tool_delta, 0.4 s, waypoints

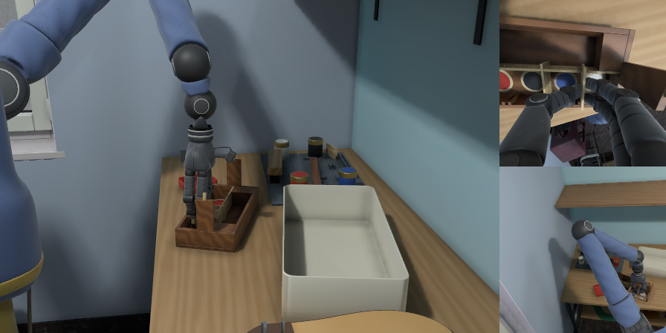R -124 551 1192, -2 100 -9, -21 -9 -97, 0, tips 0 -10 176, 15 9 177, -15 10 177. Base. Camera 616, 0 34 94, 100 1 0

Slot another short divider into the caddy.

R500500504t500528483i500478489m500478489 B500500500
